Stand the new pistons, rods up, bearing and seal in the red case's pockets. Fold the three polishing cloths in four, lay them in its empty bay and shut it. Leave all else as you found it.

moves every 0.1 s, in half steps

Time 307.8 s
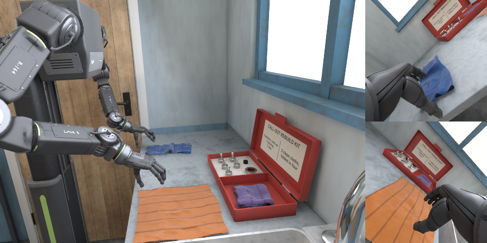C516 R473598423521598502597479509053t513506605i518572606m503573606r489573603l477574592e400527366 L448616551532595503406532491080t513508604i518417606m504414605r490413602l477415588e388523588

L492534498500500494500
L494530498
L496528498500500496500
L498528500
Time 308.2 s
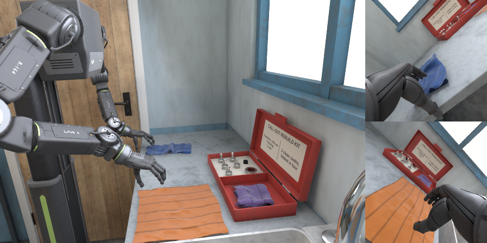C516 R473598423521598502597479509053t513506605i518572606m503573606r489573603l477574592e400527366 L447621551535594503407535491080t513508604i517417606m504414605r490413602l477415588e387528585

L498528500502500496500
L500522500
L500518500
L500514500
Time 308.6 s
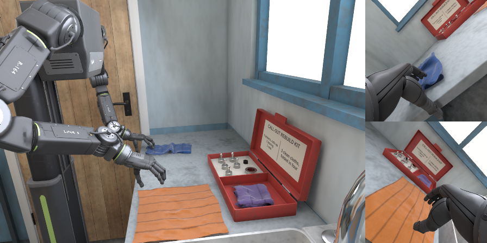C516 R473598423521598502597479509053t513506605i518572606m503573606r489573603l477574592e400527366 L447625551537593504408537491080t513508604i517417606m504414605r490413602l477415588e387531582

L500512500
L500512500
L500510500
L500510500
